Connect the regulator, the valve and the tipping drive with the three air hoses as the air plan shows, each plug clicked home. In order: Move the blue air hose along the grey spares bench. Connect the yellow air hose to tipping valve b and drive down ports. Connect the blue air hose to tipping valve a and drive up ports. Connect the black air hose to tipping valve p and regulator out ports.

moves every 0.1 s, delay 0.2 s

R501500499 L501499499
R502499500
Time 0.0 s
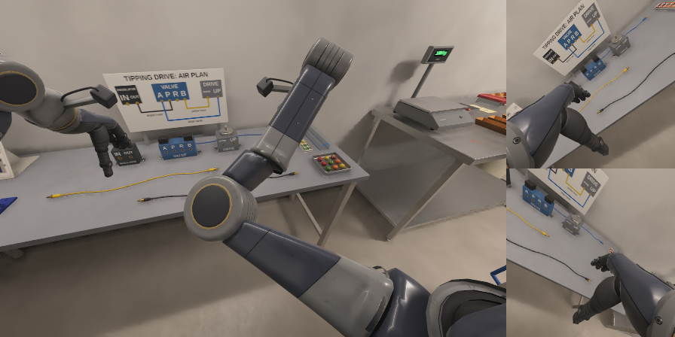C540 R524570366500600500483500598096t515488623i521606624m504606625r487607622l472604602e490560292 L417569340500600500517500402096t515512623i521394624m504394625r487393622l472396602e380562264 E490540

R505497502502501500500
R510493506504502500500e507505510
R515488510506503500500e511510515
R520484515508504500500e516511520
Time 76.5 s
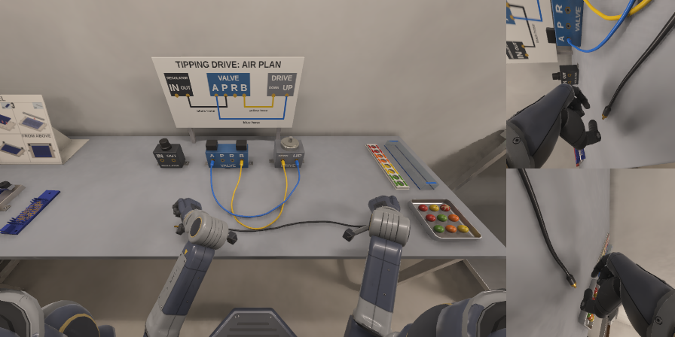C546 R612639323572569497502503600014t517527607i517568608m506544575r490540566l479539560e552638236 L440639321428570497502498400014t518473606i517432608m507456574r490460566l479461559e446638236 E500546

R493517494501498500500 L499518498
R493521493500498500500 L499521498
R494520496500498500500 L500518498
R497516498 L500514499
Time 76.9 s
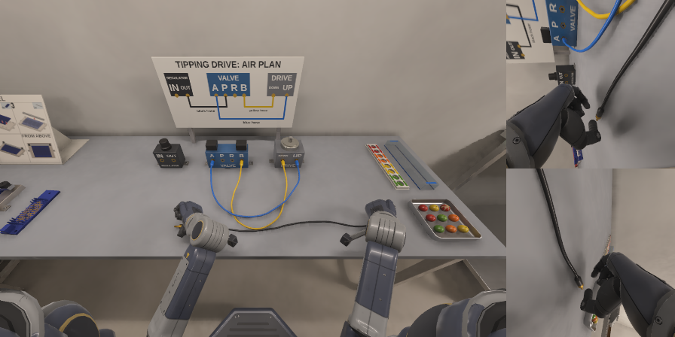C546 R611644321572570499500502600014t517527607i517568608m506544575r490540566l479539560e547638234 L440644320428570497502498400014t518473606i517432608m507456574r490460566l479461559e448638232 E500546

R499511499 L499510500
L500505499
R499503499
Lt500501501i500500501
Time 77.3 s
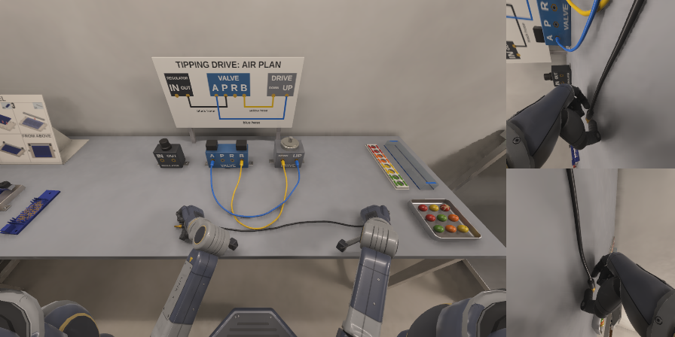C546 R610650321572569500499501600014t517527606i517568607m506544575r490540566l479539560e542637231 L440650321428569497502499400014t517473606i517432607m507456574r490460566l479461559e450638228 E500546

Rt501505500i501495500 Lt500496501i500504501
hold
L500504499t501496500i501505500
Ri500495500 Li501505500
L500504498i501505500
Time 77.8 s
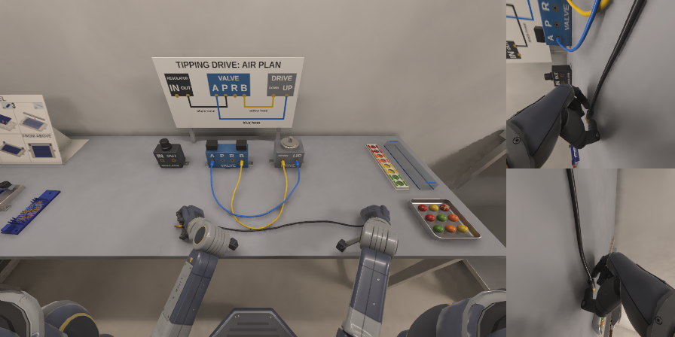C546 R610650321572569500499501600010t517530606i517566607m506544575r490540566l479539560e542637231 L440649321428570498502499400011t517471607i517433608m507456574r490460566l479461559e451637228 E500546

Rt500501500i500496500 Lt501501500i501505500
Rt500502500i500496500 Lt500504500i500505500
Rt500503500i500496500
Ri500496500 Li500505500
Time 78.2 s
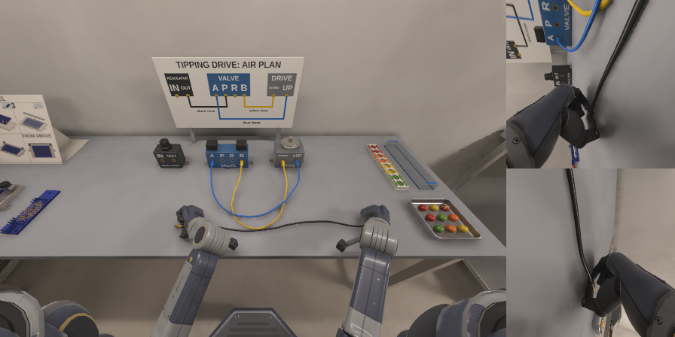C546 R610649321572569500499501600006t517532606i518562607m506544575r490540566l479539560e542637231 L440649321428570498502499400008t517469606i518436608m507456574r490460566l479461559e451637228 E500546

Rt501503500i501496500
Rt501499500i500499500
Rt501502498i501497498m500500498r500500499l500500498 Li500504500
Rt501505497i501494497m500500497r500500497l500500497
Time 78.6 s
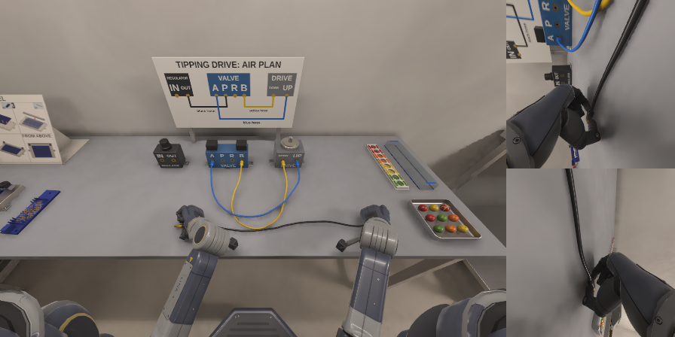C546 R610649321572569500499501600003t517534606i518560607m506544575r490540566l479539560e543637231 L440649321428570498502499400010t517473606i518439607m507456574r490460566l479461559e451637228 E500546

Rt501506497i501493497m500500497l501500497 Li500504500
Rt501506498m500500497r500500497l501500497 Li500504501
Rm500500497r500500497
Ri501493498m500500497l500500498 Li500504501
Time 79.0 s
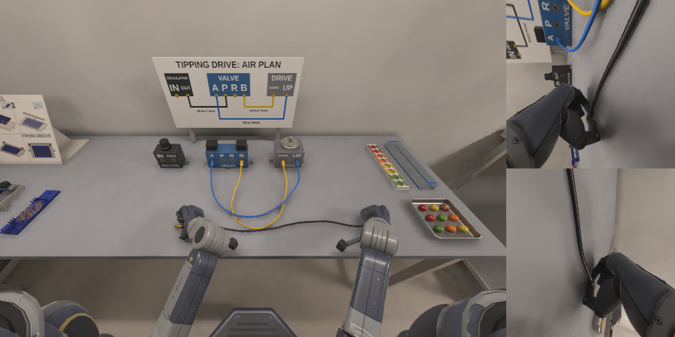C546 R610650321572569500499501600002t517534605i518560606m507544572r490540564l479539557e542637231 L440649321428570498502499400009t517473606i518440607m507456574r490460566l479461559e450637228 E500546

Rm500500497r500500497l500500498 Li500505500
hold
Rt501507497m500500497r500501497l500501498 Li500505500
Li500504500
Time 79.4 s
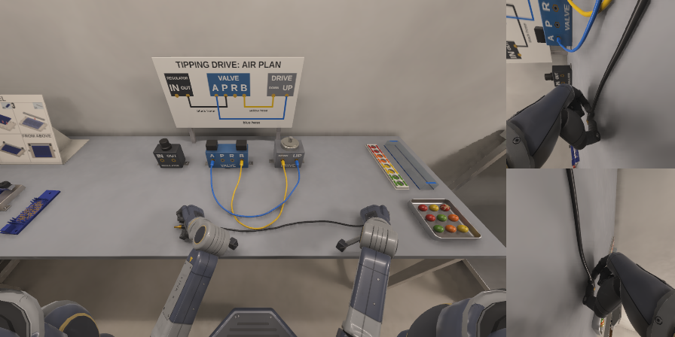C546 R610649321572569500499501600002t517534606i518560607m507544568r490540561l479539555e543637231 L440649321428570498502499400008t517473606i518443608m507456574r490460566l479461559e450637228 E500546

Ri501493497m500500497r500501498l500501498
Lt500499500i500501500
Rm500501498r500501498l500501499 Lt501495499i501503499m500500498r500499499l500500499
Lt501493498i501506497m500500497r500500497l501500497
Lt501493497m500500497
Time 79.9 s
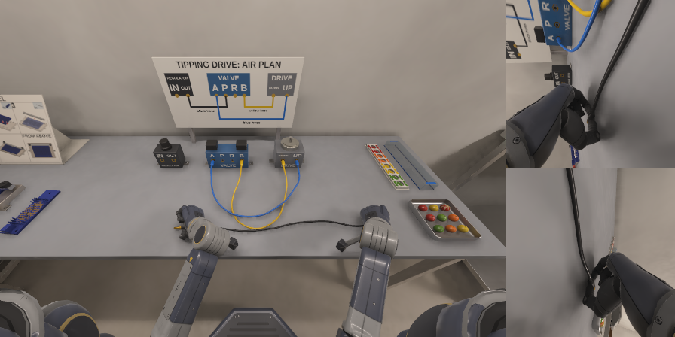C546 R610649321572569500499501600002t517534606i518560607m507544564r490541557l479540552e543637231 L440649321428570498502499400007t517473606i519445607m507456574r490460566l479461559e450638228 E500546

Rm500501499r499502499l500501499 Lm500500497r500500497l501499497
Lm500500497r500500497l501499497
Lt501497497m500500497
Lm500500497r500500497l500500498
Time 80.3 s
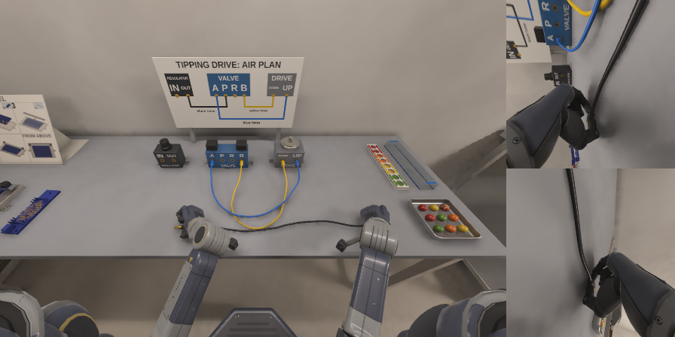C546 R610649322572569500499501600002t517535606i518560607m507545563r490542556l478541551e542637231 L440649321428570498502499400004t517469607i519444607m507456571r490460563l479461556e450637228 E500546

Lm500500497r500499497l500500498
R499498498t501511494i502488494m500499501r500500501l501500501 L500499499499500501500t501492495i503513493m500500497l500499498
R499488497499500499500t502517491i503484491 L501490499499500502500t502486492i504517489m500500497r500499498
R498475497500500497500t502515492i503485492 L501478499500500503500i504518488r500499498l500499499
R497466495500500496500t501511494i502489494m500501499r500500499l500500499 L502468499500500504500t500487492i503517490m500499498
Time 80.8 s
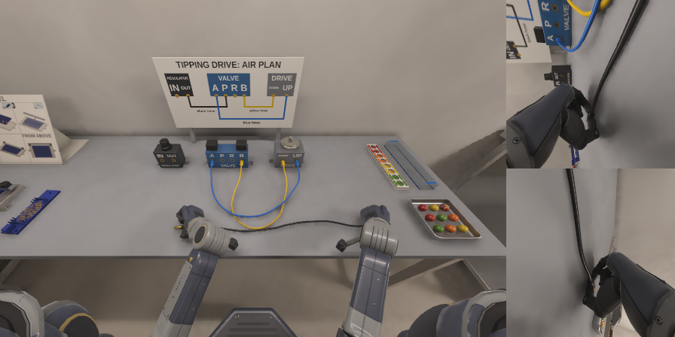C546 R610649321572570500499502600003t517534606i518559607m507545563r490543556l478542551e543637231 L440649321428569497502498400004t518469607i519444608m507456566r490459558l479460553e450638228 E500546

R498460488501498494500t501508496i501492496 L502465498500500504500t499492495i502513494m500499498r500499498l500499499
R498457479501495493500 L502466499500501505500l500499499
R494462471501492494500i502491495e476495490 L501468499500505506500t499493495i501511494r500499499
R489473466502488494500t502511495i502489494e459489482 L500470499500509507500r499499499e492499514
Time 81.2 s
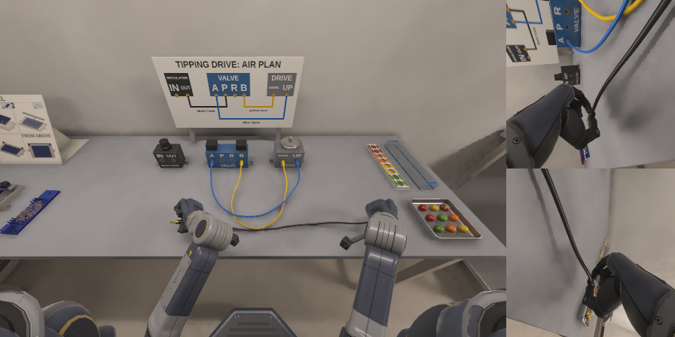C546 R609636318576565501497501600003t517534606i518559608m507545563r490543556l478542551e544638231 L441637320424565497502498400004t519468608i520445609m507455563r490458557l478459551e445638238 E500546

R480482476503485495500t502513494i502488493e458485478 L498476502501512506500e498500500
R466488496503484497500t502515492i502486491 L494484508501515505500
R455493514503483499500t501514493i501487492 L492491512501518504500t501494495
R450497524503483501500t501511494i500488493 L491494514501518502500t501493495i500512492
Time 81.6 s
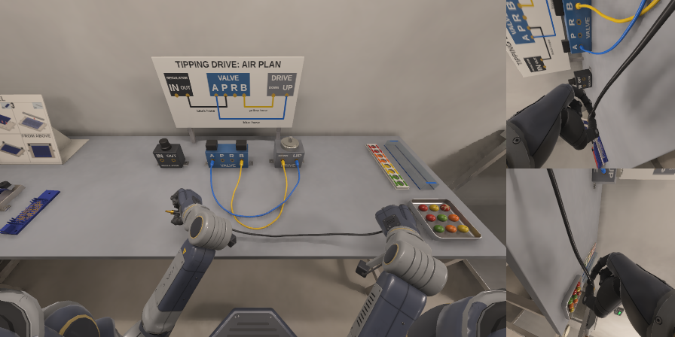C546 R604623308580558517480499598002t518535606i520559608m507546562r490543555l478542550e530633225 L441624321419558507490499401003t517468608i521445609m507455563r490457556l478458551e441638244 E500546

R448497528503483502500t501507496i499492495 L490494515502518501500t501491493i501514490
R447497529503483502500e512504498 L489495516502519501500t501489492i501516489
R447496529503483501500e515506504 L489496516502518501500t502487492i502517488
R448496529503482501500t501509495i501491495e520509509 L489496517502518501500t502485490i504519486
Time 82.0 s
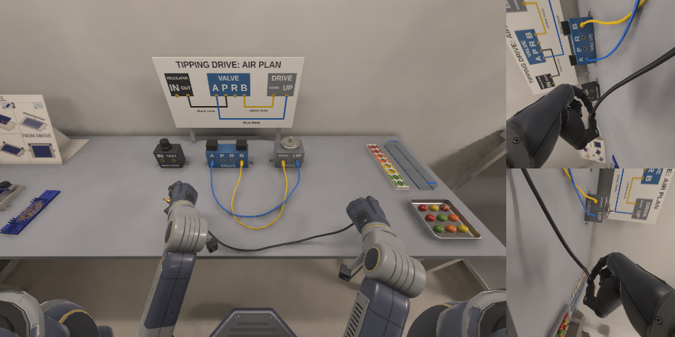C546 R583621318573557539456495590003t517534606i518559608m507546562r490543555l478542550e529631218 L437621329422555529464499407003t517468608i521445609m507455562r489457555l478458551e448638233 E500546

R447497529503482501500t501511494i501490494e525510515 L488497517502518501500t502483489i505520485
R448497529503482501500t502513493i502488493 L488497517501517500500t501483488i505520485
R448497529503483502500t502515492i503486492 L488498518501517500500
R448498529502483502500t502516491i502485490 L488500519500518500500
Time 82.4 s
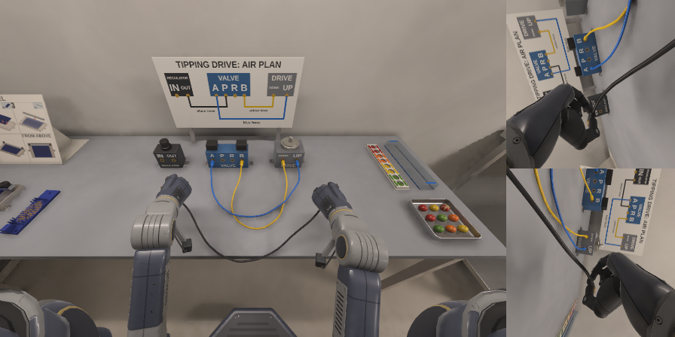C546 R559619331559556558435491575003t517534606i518559608m507546562r490543555l478542550e538634221 L433619337432553550441500420004t519468608i518445609m507455562r489457555l478458551e451638232 E500546

R447499528502483502500t503518490i501483489 L488501519499518500500
R447501527501483502500 L488501519499517499500
R446503527500483503500 L488502520499516499500
R446505526499484503500 L488503520498516499500
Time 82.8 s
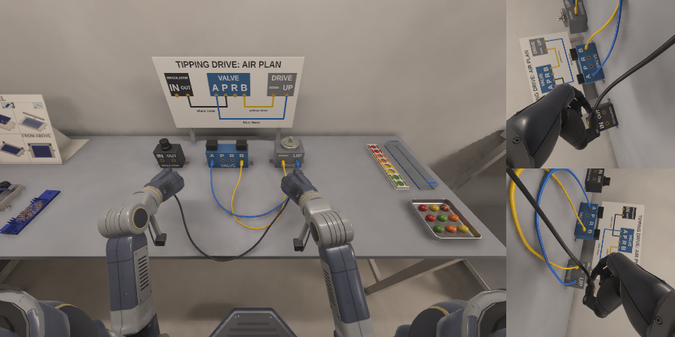C546 R536618345542554573418488556003t518534607i518559608m507546562r490543555l478542550e555638237 L428619346447553566422499437003t519468608i518445609m507455562r489457555l478458551e444638240 E500546

R448506525498485503500 L488504520498516499500t499487491i504517488r500499500
R449507524498485503500 L489505520498515499500t498491493i503514491
R451508523498486503500 L489506520497514499500t498492494i503513491
R452509522497486504500 L489506520497514499500t498494495i502512492
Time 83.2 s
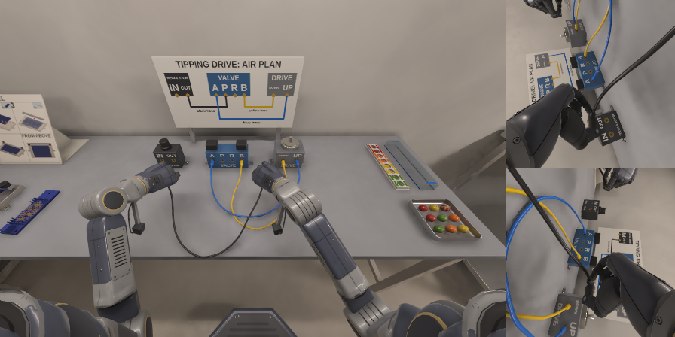C546 R512621356522557579408486536003t518534607i518559608m507546562r490543555l478542550e568634260 L423621355464555575409499458003t519468608i518445609m507455562r489457555l478458551e431636250 E500546

R453508521497487504500 L489507520497514499500
R454508521497487503500 L490507520496513499500i502512492
R457508520497488503500 L490507520496512499500
R463506517498489503500e492476532 L491508519496512499500
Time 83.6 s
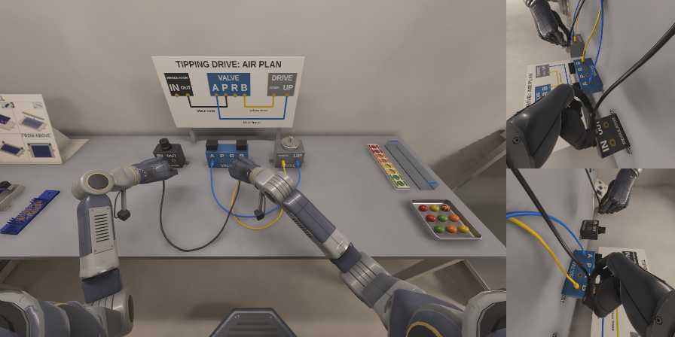C546 R490625366504561579403484518003t518534607i518559608m507546562r490543555l478542550e569626278 L419624365482559578402499478003t517467607i522445609m507455562r490457556l478458551e419630259 E500546

R472504513499491503500 L492507516497510499500
R481502509499494502500 L494504512498508499500
R489501505499497502500 L497502507499505500500
Rt501517490i503485491
